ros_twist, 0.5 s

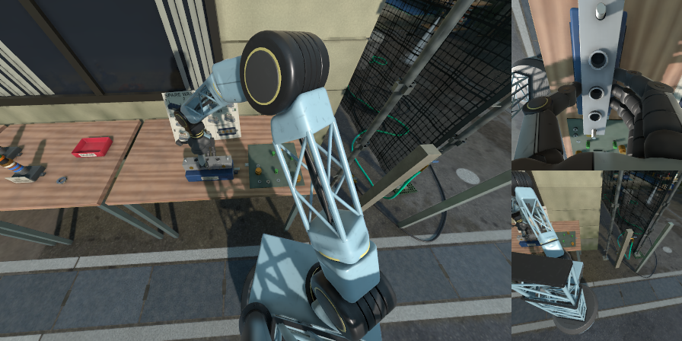R 482 588 942, 1 0 -100, 96 28 1, 48, tips 0 -37 175, 30 34 178, 0 34 179, -30 34 179. Base. Camera 10 220 1625, 56 13 -82, 23 -97 0

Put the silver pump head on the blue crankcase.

twist: {linear: {x: 0.001, y: 0.000, z: 0.039}, angular: {x: 0.00, y: 0.00, z: 0.00}}
gripper: {position: 0.066}
thumb: {thumb_x: 0.000, thumb_y: -0.023, thumb_z: 0.002}
index: {index_x: 0.000, index_y: 0.019, index_z: -0.002}
middle: {middle_x: 0.000, middle_y: 0.018, middle_z: -0.002}
ring: {ring_x: 0.000, ring_y: 0.019, ring_z: -0.002}
cmd_vel: {linear: {x: 0.000, y: 0.000}, angular: {z: 0.000}}
